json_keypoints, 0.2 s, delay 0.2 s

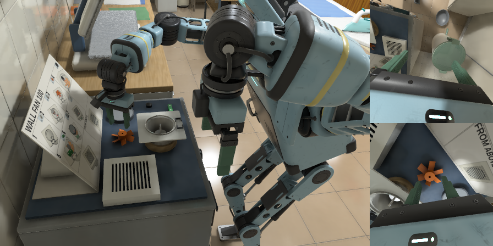R 587 -55 938, -2 0 -100, 86 -51 -2, 51. L 391 425 1250, 0 0 -100, 0 100 0, 110. Base. Camera 532 822 1630, -16 -76 -62, -98 17 4
{"right": {"points": [588.8, -54.7, 1058.1, 556.0, -36.8, 938.7, 617.2, -72.7, 937.5]}, "left": {"points": [391.1, 425.4, 1369.6, 391.2, 490.4, 1249.6, 391.2, 360.4, 1249.6]}, "base": [0.0, 0.0, 0.000]}

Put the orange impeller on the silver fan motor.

{"right": {"points": [588.3, -54.0, 1048.9, 556.1, -36.2, 929.2, 617.5, -72.0, 928.5]}, "left": {"points": [390.8, 425.3, 1369.7, 391.0, 490.3, 1249.7, 391.0, 360.3, 1249.7]}, "base": [0.0, -0.1, 0.000]}
